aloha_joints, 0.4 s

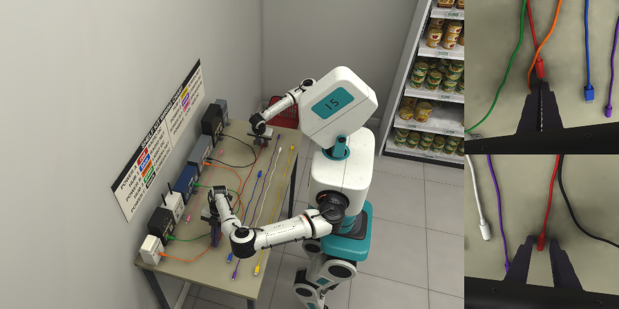R joints 89 55 -104 103 73 -93 143, 446 -372 18, -2 -36 -93, 100 -6 0, 29. L joints 91 37 -107 94 77 -91 142, 493 275 18, 3 36 -93, -99 10 0, 4. Torso joints 368. Base. Camera 82 1013 1431, 26 -64 -72, -95 -31 -6
[1.592, 0.650, -1.860, 1.640, 1.343, -1.583, 2.485, 0.03, 1.549, 0.957, -1.807, 1.794, 1.277, -1.622, 2.504, 0.22, 0.368, 0.000, 0.000, 0.000]

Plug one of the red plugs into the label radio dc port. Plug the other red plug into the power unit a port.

[1.588, 0.649, -1.864, 1.646, 1.331, -1.580, 2.496, 0.31, 1.545, 0.958, -1.808, 1.794, 1.273, -1.618, 2.505, 0.22, 0.368, 0.000, 0.000, 0.000]
